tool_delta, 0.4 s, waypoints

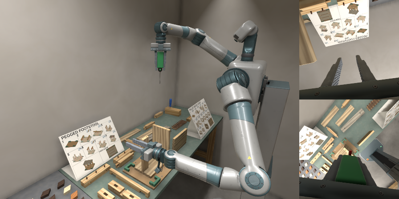R 73 155 1179, 1 100 1, 100 -1 -3, 42. L -99 530 848, -81 2 59, -59 -8 -80, 44. Base. Camera 823, 0 31 95, 100 -1 0

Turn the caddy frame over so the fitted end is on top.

R500500499500500500490 L572501479502515558500 B500500500
